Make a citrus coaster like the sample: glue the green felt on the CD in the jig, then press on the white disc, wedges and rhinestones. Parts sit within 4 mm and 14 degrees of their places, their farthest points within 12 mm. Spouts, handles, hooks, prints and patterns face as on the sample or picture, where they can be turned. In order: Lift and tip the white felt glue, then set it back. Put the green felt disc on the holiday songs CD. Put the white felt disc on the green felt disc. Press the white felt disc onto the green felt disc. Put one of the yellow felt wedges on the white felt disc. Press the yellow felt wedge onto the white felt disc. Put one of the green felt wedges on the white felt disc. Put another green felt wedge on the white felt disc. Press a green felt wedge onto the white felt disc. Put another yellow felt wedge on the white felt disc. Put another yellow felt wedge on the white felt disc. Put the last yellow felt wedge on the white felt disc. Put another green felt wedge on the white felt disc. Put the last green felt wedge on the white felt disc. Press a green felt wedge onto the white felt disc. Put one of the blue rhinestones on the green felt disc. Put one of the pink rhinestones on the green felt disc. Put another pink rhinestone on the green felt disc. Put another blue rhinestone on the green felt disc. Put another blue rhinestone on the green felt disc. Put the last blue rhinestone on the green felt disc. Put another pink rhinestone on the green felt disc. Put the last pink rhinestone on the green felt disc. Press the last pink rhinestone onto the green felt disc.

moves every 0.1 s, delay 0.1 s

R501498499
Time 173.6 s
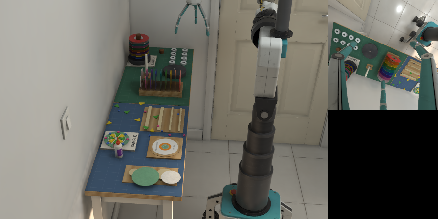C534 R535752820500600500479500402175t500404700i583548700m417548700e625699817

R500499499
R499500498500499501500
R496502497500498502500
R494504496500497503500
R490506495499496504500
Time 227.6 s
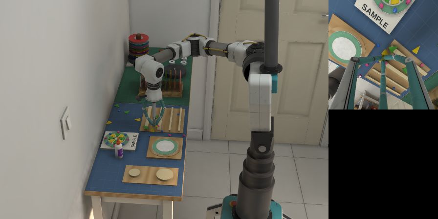C534 R485820698500600500500500600006t500491698i508504698m491505699e535752771

R516499448500521500500
R514500453500518500500
R511503466500513500500
R507506479500508500500
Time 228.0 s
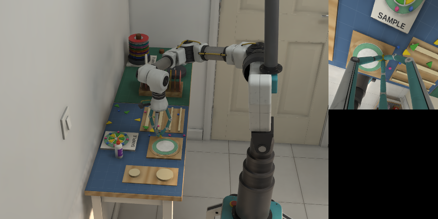C534 R490820679500600500526500597006t500491698i508504698m491505699e526756759

R504505491
hold
hold
hold
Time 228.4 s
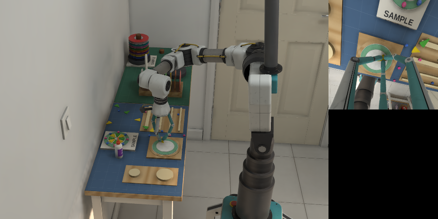C534 R492822673500600500533500594006t500491698i508504698m491505699e524757756

hold
hold
R501503500
R501507500
R501509500
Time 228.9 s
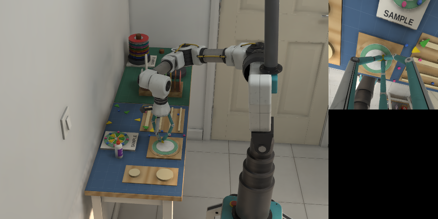C534 R492823674500600500533500594006t500491698i508504698m491505699e524758756

R501507499
hold
hold
hold
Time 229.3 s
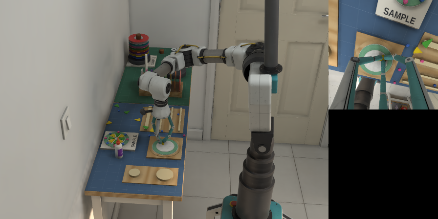C534 R492825674500600500533500594006t500491698i508504698m491505699e525759756

hold
Rt500500501i499500500m502499499
Rt500497501i502502501m499501500
Rt500496501i504503501m497502501
Rt500495501
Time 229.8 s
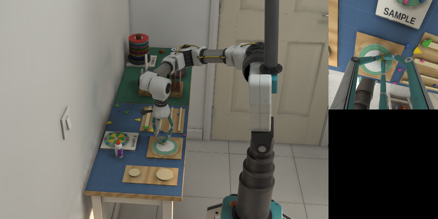C534 R492825674500600500533500594007t500490699i508504699m491505699e525759756

hold
Rt500499500
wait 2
R502497498499499499500
R503494496497499498500
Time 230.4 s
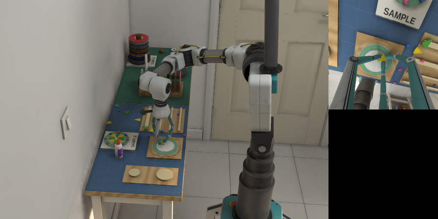C534 R492825674500600500533500594015t500486700i512507700m488507700e525759756

R506495493495500496500
R507497492494500495500
R506501493496500496500
R503504496498500497500
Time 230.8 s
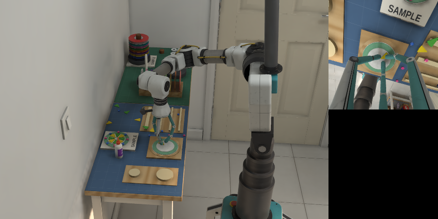C534 R494824671505600494532504595015t500486700i512507700m488507700e525760757

R502504498
hold
R501497499i501500501
R501493499
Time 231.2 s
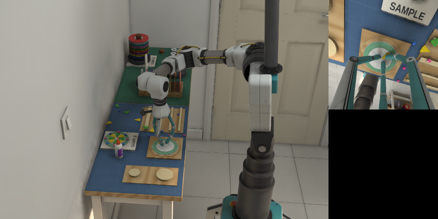C534 R495825671507600493532505594015t500486700i512507699m488507700e526761757

R501493498
hold
R501498499
hold
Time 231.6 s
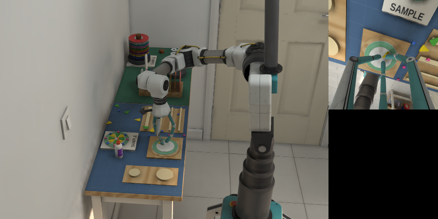C534 R495823671507600493532505594015t500486700i512507700m488507700e525760756

hold
R501499499
R502498499t500498500i502501500m498501500
R504493501500498500500t500493500i506504500m493504500
R508489505500493501500t500487500i511507500m488507500
R522490515500483501500t500484500i514508500m485508500
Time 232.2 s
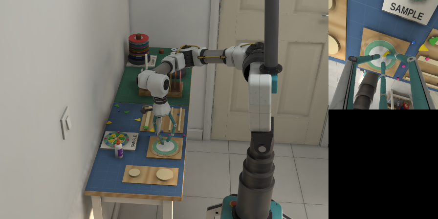C534 R495822671507599493531505595025t500481700i516509700m484509700e525760757

R536495524500472501500t500483500i515509500m485509500
R546498530501465501500t500484500i515509500m485509500
R549500531501463500500t500484500i515509500m485509500
R546500529501464500500t500483500i515509500m485509500
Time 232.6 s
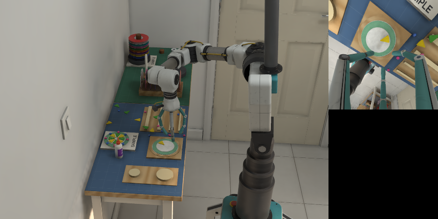C534 R508820680507600496496505600069t500459700i535521700m465520700e531758765

R540500526500469499500t500483500i515509500m485509500
R529503518500478499500t500483499i515509499m485509499
R517506510501488499500t500484499i515508499m485508499
R508506503501495499500t500490500
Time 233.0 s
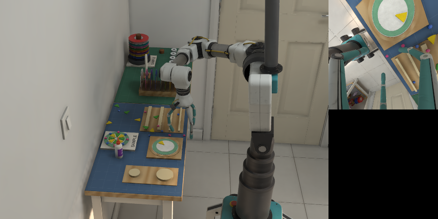C534 R522821689508600498462505592114t500436699i554532700m446532700e540757774

hold
Rm499501500
R500499499500500500500
hold
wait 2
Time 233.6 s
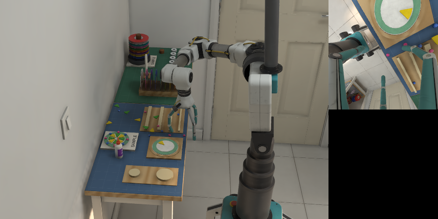C534 R523823690509600499459504591130t500429700i562536699m438536699e541757775

hold
R501506498
R502512498
R503514498
R502511499
R502507499
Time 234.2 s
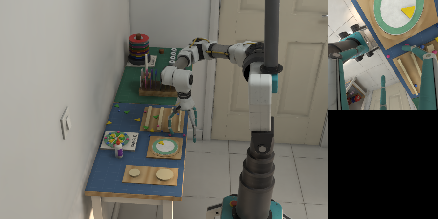C534 R523826690509600499459504591130t500429700i562536699m438536699e542759775

R500503499
R496500499
R493499500
R490499500
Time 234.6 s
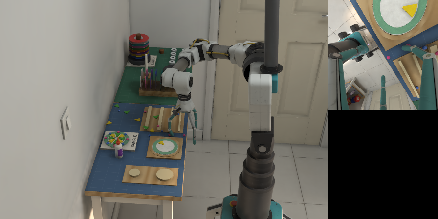C534 R523828690509600499459504591129t500429700i561535699m438536699e542760775

R489499500
R489499500
R491499500
R494498500
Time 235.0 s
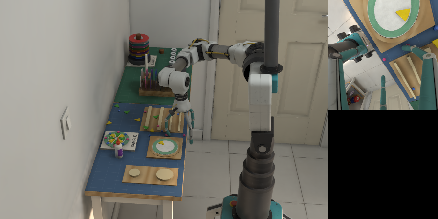C534 R519828690509600499459504591130t500429700i562535699m438536699e541759774

R498496499
R500491499
R500487499
R499486499
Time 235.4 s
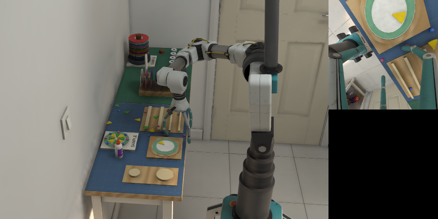C534 R517827690509600499459504591130t500429700i562536699m438536699e541759774

R499487499
hold
hold
hold
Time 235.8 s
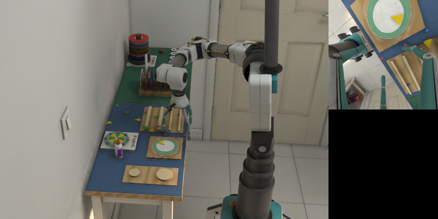C534 R517823690508600499459504591130t500429700i562536699m438536699e540757774

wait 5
R498494499500502500500
R492490500501506501500
R477490501502518504500
R463494502502529507500
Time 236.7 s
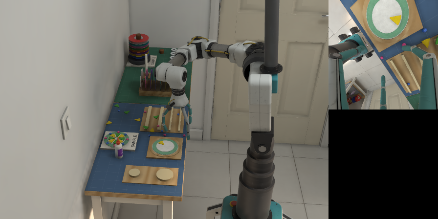C534 R515821691508600499462504592130t500429700i562536699m438536699e540756774

R454496503502537509500e495494497
R451497503501540510500
R450498503500540510500
R451498503499540510500
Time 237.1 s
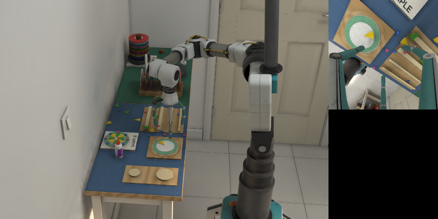C534 R500820692499600500503500600130t500429700i562536699m438536699e537754772

R454498504498537509500
R460499503497532508500
R472503501498522506500
R484506500499513504500
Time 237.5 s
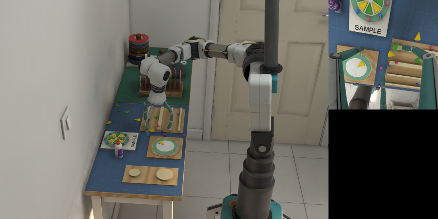C534 R482819694488599501548505588130t500429700i562536699m438536699e535755769

R493505499
hold
R500499499500500501500
hold
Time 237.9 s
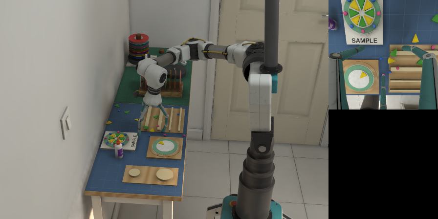C534 R477821694485599501558507581130t500429700i562536699m438536699e534756768

hold
hold
R500506499
R499512500
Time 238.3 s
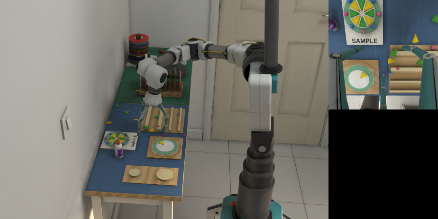C534 R477821694485599501557508582130t500429700i562536699m438536699e534756769

R498514500500501501500
R498511499
R500506499
R501502499
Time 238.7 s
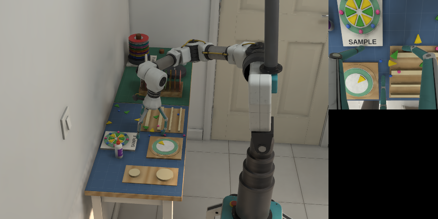C534 R476826694484599501558508581130t500429700i562536699m438536699e535758769

R505500499
R510499498
R514499498
R516499498
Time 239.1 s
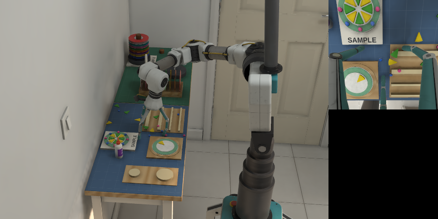C534 R478827694484599501558508581129t500429700i562536699m438536699e535759769

R516499498
R516499498
R515499498
R513499498
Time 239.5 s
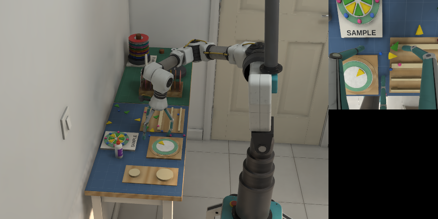C534 R483827694484599501558508581129t500429700i562536699m439536699e537759771

R508498498
R504496498
R502491499
R503487499
